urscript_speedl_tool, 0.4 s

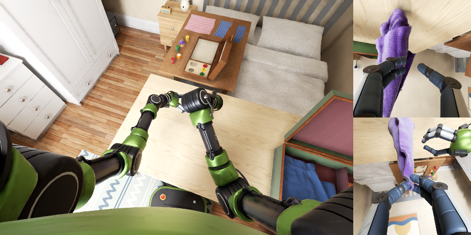R 149 658 448, 7 76 65, -97 -10 23, 0, tips 0 -9 146, 12 4 147, -12 5 147. L 79 838 523, 86 51 -3, 4 0 100, 22, tips 0 19 144, 12 -20 145, -12 -20 145. Base. Head 8 62. Camera 1029, 0 88 47, 100 0 0

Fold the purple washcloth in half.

speedl(in_tool([0.000, 0.000, 0.000, 0.00, 0.00, 0.00]), a=5) # right
rq_move(255) # right
set_thumb([0.000, 0.000, 0.000]) # right
set_index([0.000, 0.000, 0.000]) # right
set_middle([0.000, 0.000, 0.000]) # right
speedl(in_tool([-0.022, 0.011, 0.051, 0.00, 0.00, 0.00]), a=5) # left
rq_move(198) # left
set_thumb([0.000, 0.015, 0.007]) # left
set_index([0.000, -0.010, 0.006]) # left
set_middle([0.000, -0.010, 0.006]) # left
set_base([0.000, 0.000, 0.000])
set_head([0.00, 0.00])
